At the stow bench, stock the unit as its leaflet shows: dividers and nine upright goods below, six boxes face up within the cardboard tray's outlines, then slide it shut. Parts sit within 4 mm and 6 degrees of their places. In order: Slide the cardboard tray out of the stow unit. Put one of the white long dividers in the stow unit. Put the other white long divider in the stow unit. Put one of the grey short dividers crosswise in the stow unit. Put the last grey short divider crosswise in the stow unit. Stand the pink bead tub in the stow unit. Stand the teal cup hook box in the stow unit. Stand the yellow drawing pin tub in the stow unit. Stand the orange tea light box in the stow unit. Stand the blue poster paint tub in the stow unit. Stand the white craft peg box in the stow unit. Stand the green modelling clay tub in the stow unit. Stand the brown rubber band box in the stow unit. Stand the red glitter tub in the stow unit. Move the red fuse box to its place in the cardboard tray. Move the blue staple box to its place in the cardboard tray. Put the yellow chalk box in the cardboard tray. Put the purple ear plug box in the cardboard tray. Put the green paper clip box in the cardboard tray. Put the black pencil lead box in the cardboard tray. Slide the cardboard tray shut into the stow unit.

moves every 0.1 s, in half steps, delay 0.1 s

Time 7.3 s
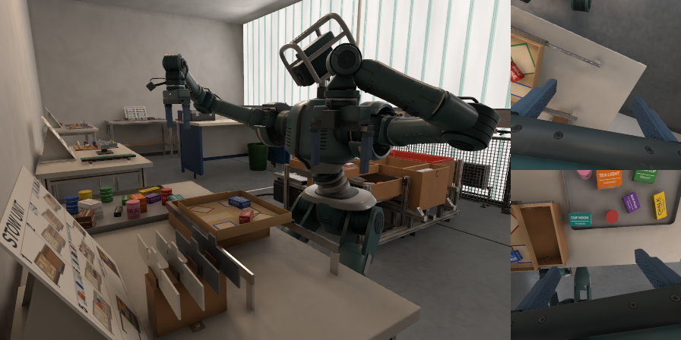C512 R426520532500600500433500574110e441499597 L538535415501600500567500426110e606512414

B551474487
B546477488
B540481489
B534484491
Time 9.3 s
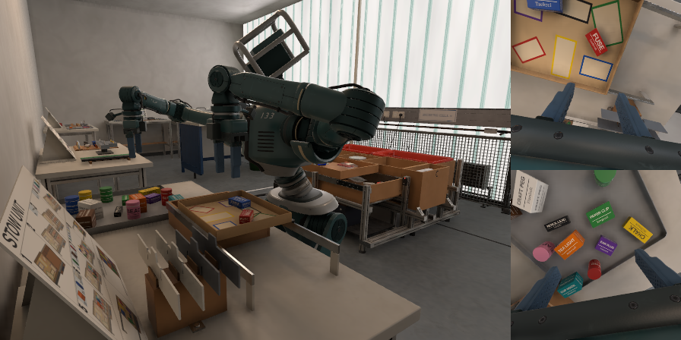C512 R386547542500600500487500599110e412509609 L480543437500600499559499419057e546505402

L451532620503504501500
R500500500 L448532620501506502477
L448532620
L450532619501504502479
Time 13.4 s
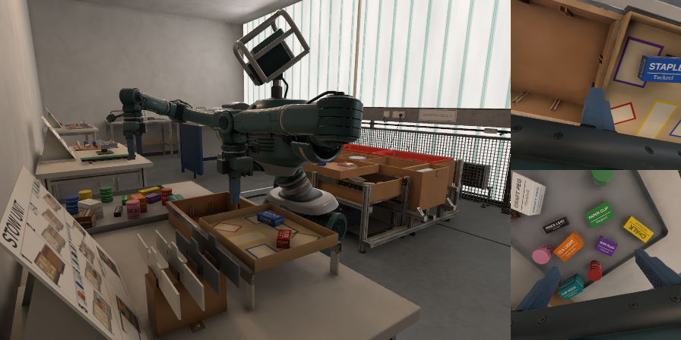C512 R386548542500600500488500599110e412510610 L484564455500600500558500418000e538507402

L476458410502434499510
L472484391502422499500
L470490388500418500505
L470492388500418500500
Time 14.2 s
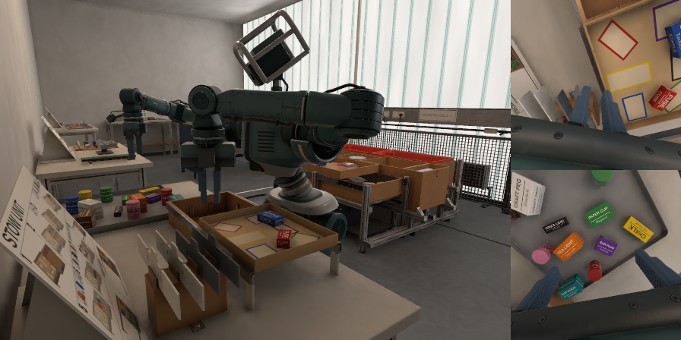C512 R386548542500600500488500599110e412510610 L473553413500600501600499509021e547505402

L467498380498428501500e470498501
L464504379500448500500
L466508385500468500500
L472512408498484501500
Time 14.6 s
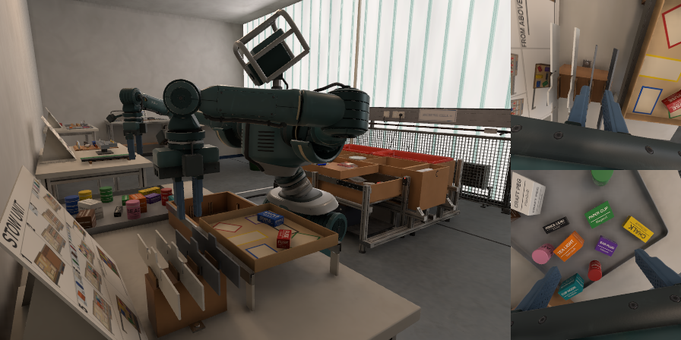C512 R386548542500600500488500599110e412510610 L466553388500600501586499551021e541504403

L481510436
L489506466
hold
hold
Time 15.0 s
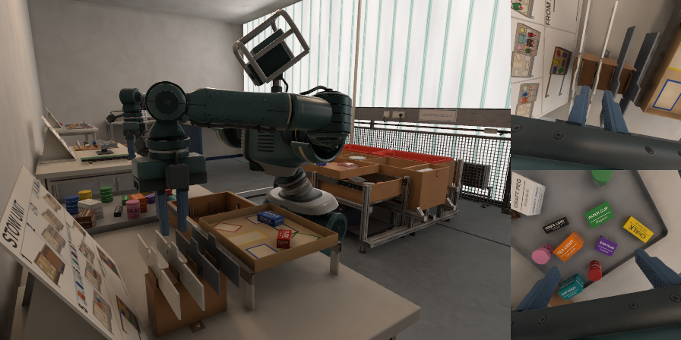C512 R386548542500600500488500599110e412510610 L463554377500600501584500555021e533506404

hold
L500520500
L500538500
L500548500
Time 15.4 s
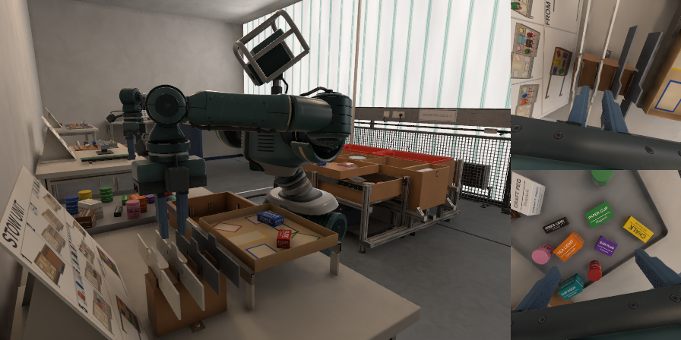C512 R386548542500600500488500599110e412510610 L463557377500600500584500555021e533506403

L499546498
L500538500
L500528500
L500514500
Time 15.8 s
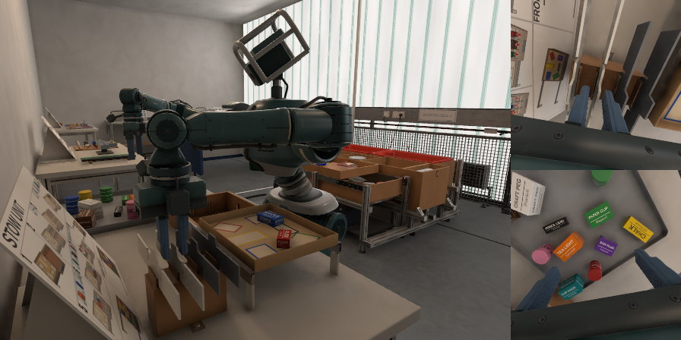C512 R386548542500600500488500599110e412510610 L463566377500600500584500555021e534510403

hold
hold
L500500500500500500479
hold
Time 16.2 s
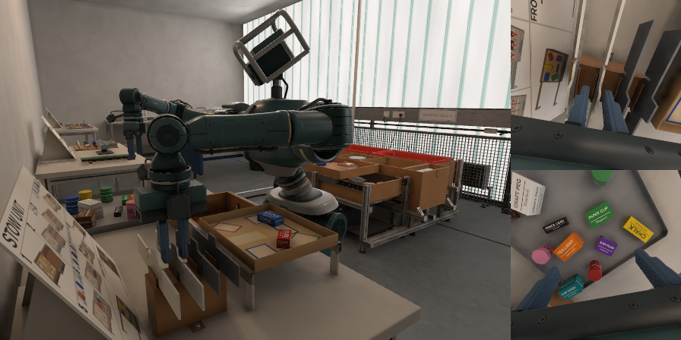C512 R386548542500600500488500599110e412510610 L463567377500600500584500555021e534511403

hold
hold
hold
hold
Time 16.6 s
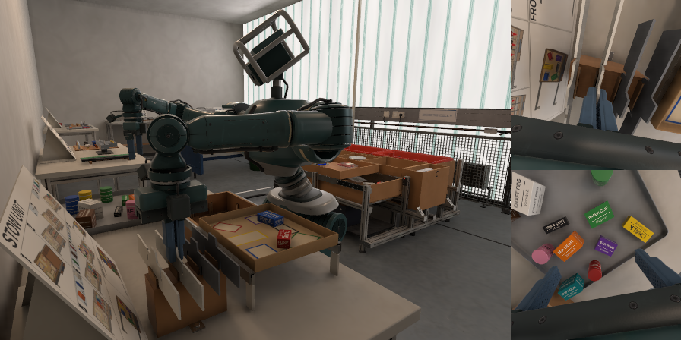C512 R386548542500600500488500599110e412510610 L463567377500600500584500555003e534511403

L500468500
L499436503
L497408521
L498406547
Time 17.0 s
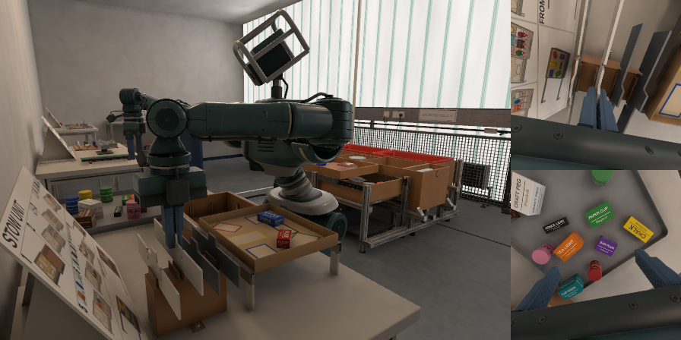C512 R386548542500600500488500599110e412510610 L463558377500600500584500555002e534509403

L499438588e518466505
L498480622e518478502
L498504639e513488501
L498506644502500499500e499490503
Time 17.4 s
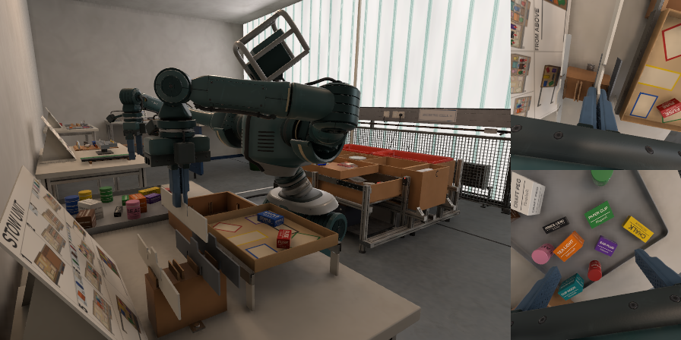C512 R386548542500600500488500599110e412510610 L462548397500600499584501555002e537502404

L498506644e489488505
L497506645e472486509
L495506646e460482512
L497508645
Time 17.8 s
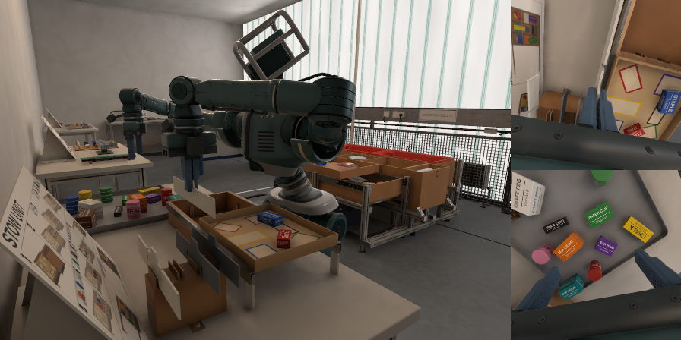C512 R386548542500600500488500599110e412510610 L462549427500600499584501555002e535499405

L495508643
L495512643
L495528639
L497546628e420490542
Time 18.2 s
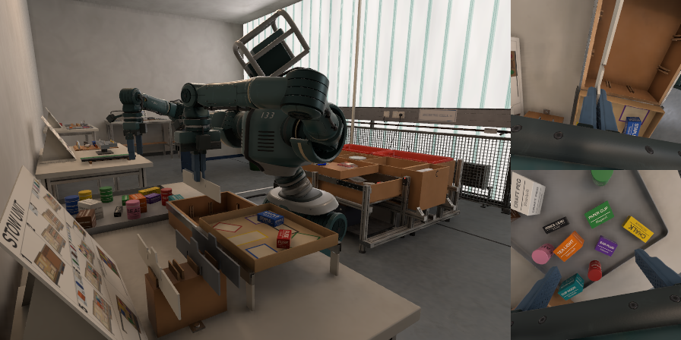C512 R386548542500600500488500599110e412510610 L461551456500600499584501555002e522495409

L498552598502500499500e433500536
L498544564
L498528533
hold
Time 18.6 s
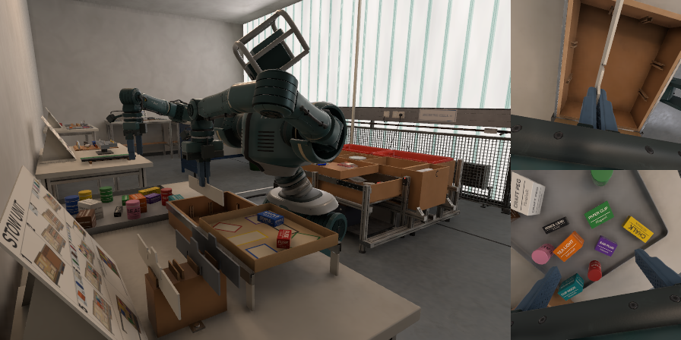C512 R386548542500600500488500599110e412510610 L460560474500600500584500555002e508495417

hold
hold
L500512500505500504500
L500524500511500505500
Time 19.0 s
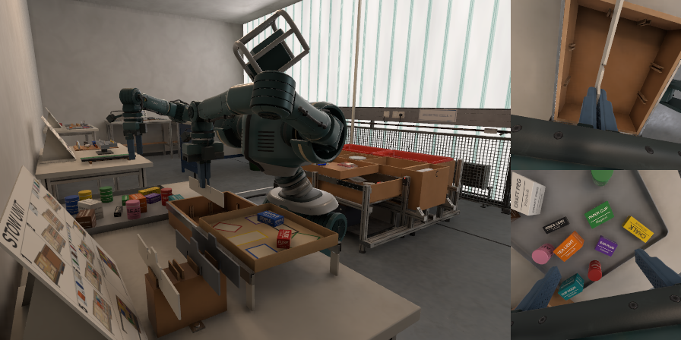C512 R386548542500600500488500599110e412510610 L460561475500600500584500555002e507496417

L500530500512500507500
L499528498509500506500
L502524499505500504500
L502520499
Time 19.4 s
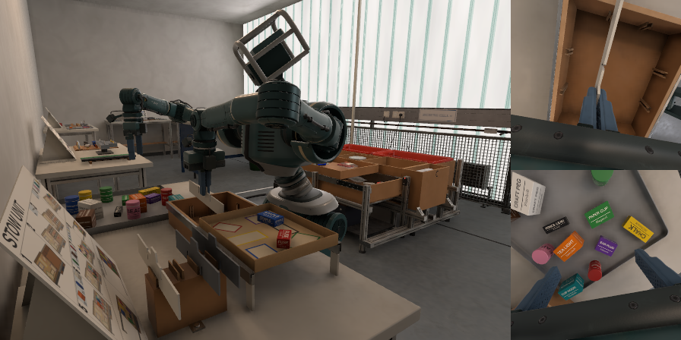C512 R386548542500600500488500599110e412510610 L460567475496600508584500555002e510500414

L503516498499500498500
L502512496496500498500
L501510497495500496500
L500510500492500496500
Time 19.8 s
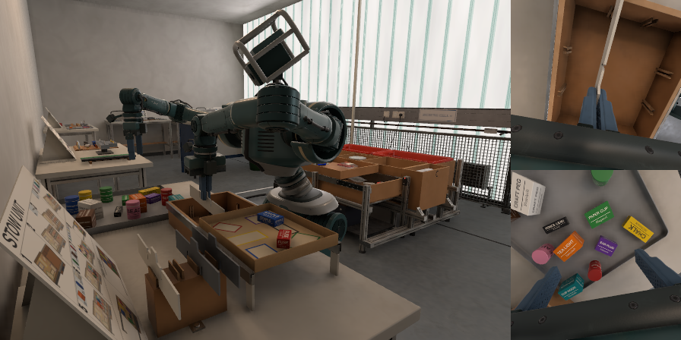C512 R386548542500600500488500599110e412510610 L461570474496600506584500555002e510502413

L498512501492500496500
L498514501495500496500
L498520501496500498500
L499528503496500498500
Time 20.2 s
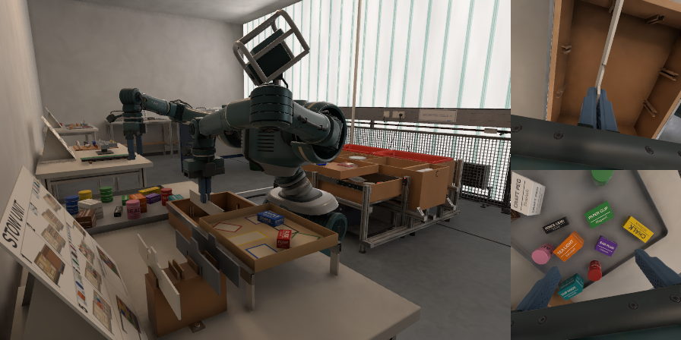C512 R386548542500600500488500599110e412510610 L461573474500600502584499555002e506502415

L499534503
L498536501
L499538498
L499538498
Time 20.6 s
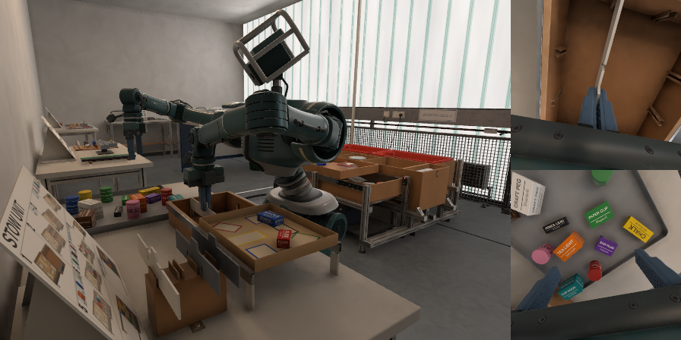C512 R386548542500600500488500599110e412510610 L461580475501600501584499555002e504505416

L499532498
L497526499
L499520498
L499514498
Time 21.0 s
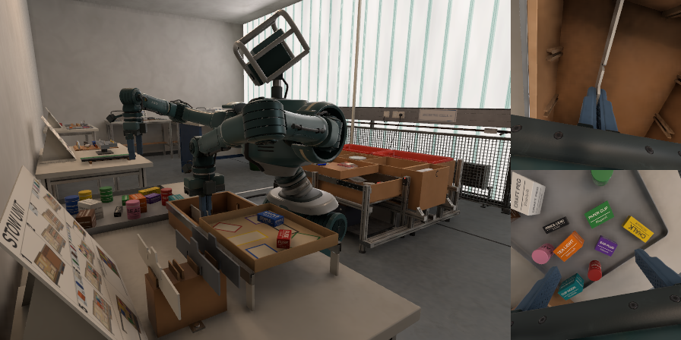C512 R386548542500600500488500599110e412510610 L461586475501600501584499555002e503509416

hold
L497502499
hold
hold
L500500500
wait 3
L500500500500500500510
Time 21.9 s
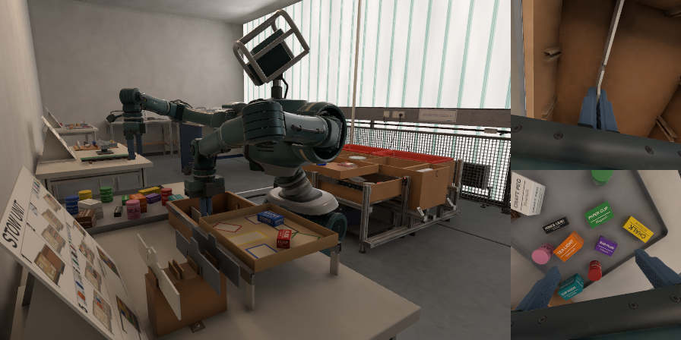C512 R386548542500600500488500599110e412510610 L461587475500600501584499555002e502510416

hold
hold
L500500500
L500490500
L500466500
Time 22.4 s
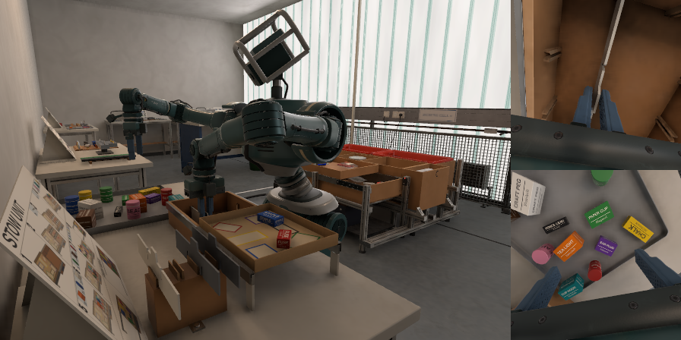C512 R386548542500600500488500599110e412510610 L461587475500600501584499555012e502510416

L499434496
L499402488
L499396467
L497424425
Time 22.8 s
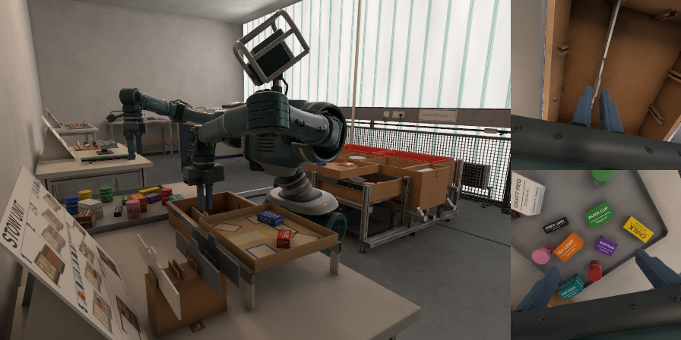C512 R386548542500600500488500599110e412510610 L460575474500600501584500555012e505504415

L496454387500500500503
L494472369e577500464
L492478367499500498505
L494480369
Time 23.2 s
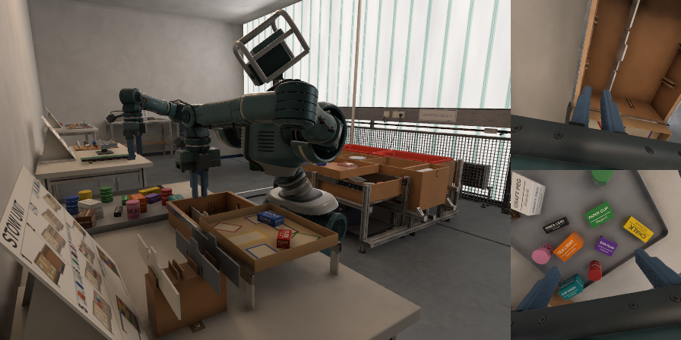C512 R386548542500600500488500599110e412510610 L460562454500600501584500555015e520501409

L495480368
L495480368498500501500
L494480369498500501503
L492480370
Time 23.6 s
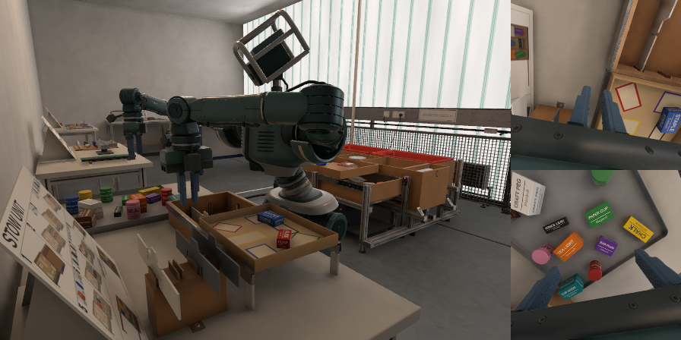C512 R386548542500600500488500599110e412510610 L459558426500600501584499555017e530503405

L492480370e504498499
L492482367e494498502
L492486367e481502503
L492498370498500501500e467510505
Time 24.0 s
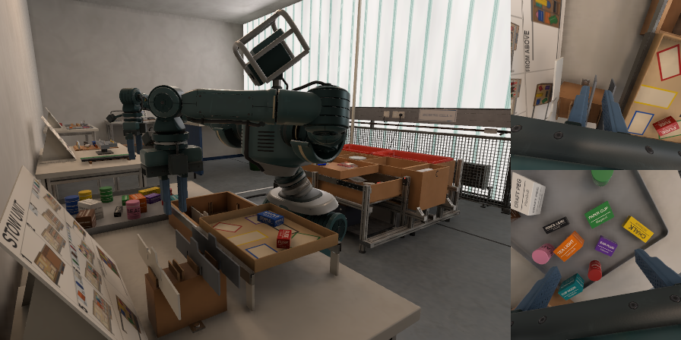C512 R386548542500600500488500599110e412510610 L457554399500600501584499555020e532503404

L492506382e460510508
L494510410
L494508441
L495504475
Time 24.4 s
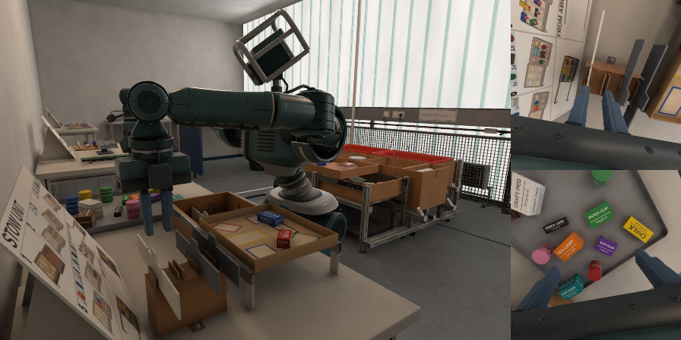C512 R386548542500600500488500599110e412510610 L457554375500600501584499555020e525505406

L496502493
hold
hold
L498518501
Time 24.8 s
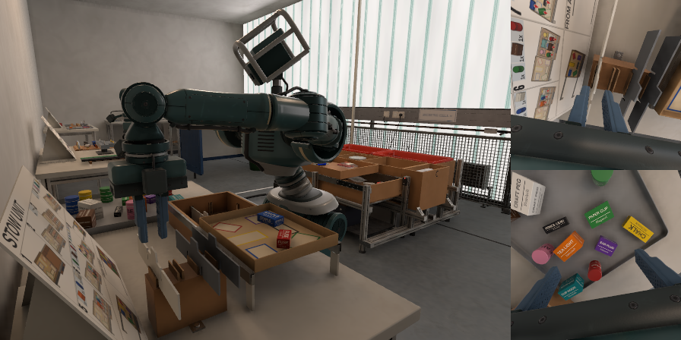C512 R386548542500600500488500599110e412510610 L456555372500600500584500555020e522506406

L498536501
L498548501
L498544501
L500536500
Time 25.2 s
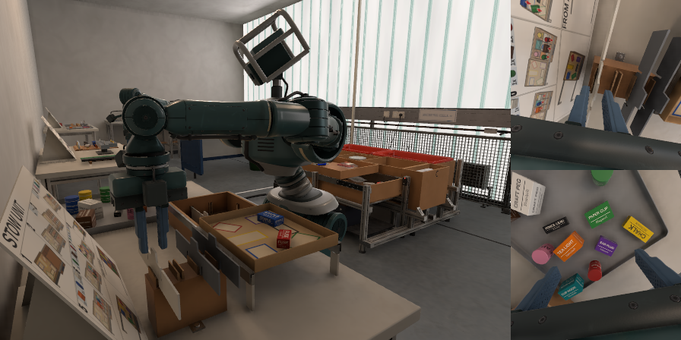C512 R386548542500600500488500599110e412510610 L456561372500600500584500555020e523508406

L500528500
L500516500
hold
hold
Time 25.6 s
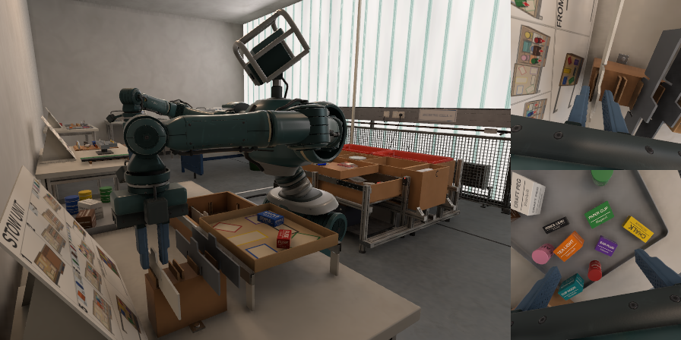C512 R386548542500600500488500599110e412510610 L456567372500600500584500555020e523511405

L500500500500500500480
hold
hold
hold
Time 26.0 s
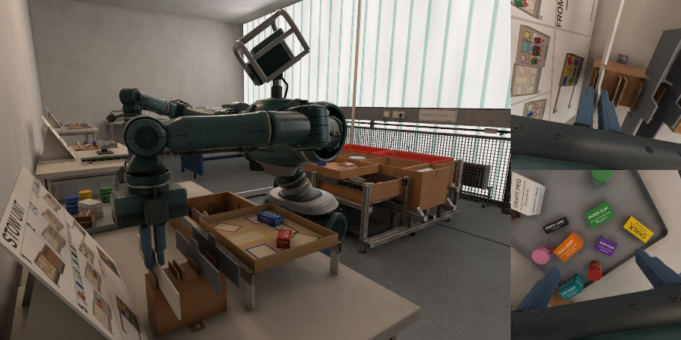C512 R386548542500600500488500599110e412510610 L456567372500600500584500555004e523511405

hold
hold
L500472500
L501442502
L501410512
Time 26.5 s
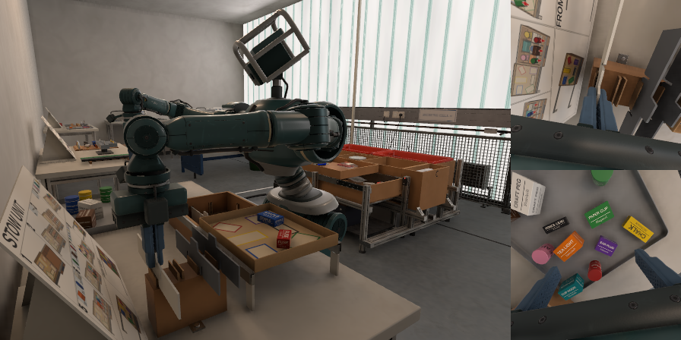C512 R386548542500600500488500599110e412510610 L456565372500600500584500555002e523510405

L505402528
L512430567
L520474600
L524500621e558488490
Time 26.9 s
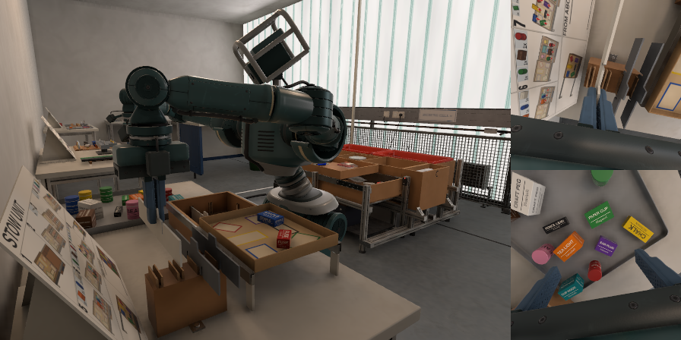C512 R386548542500600500488500599110e412510610 L457548379500600500584501555002e526503406

L523504627e544488494
L524504631e532490498
L524506631
L523506630502500499500
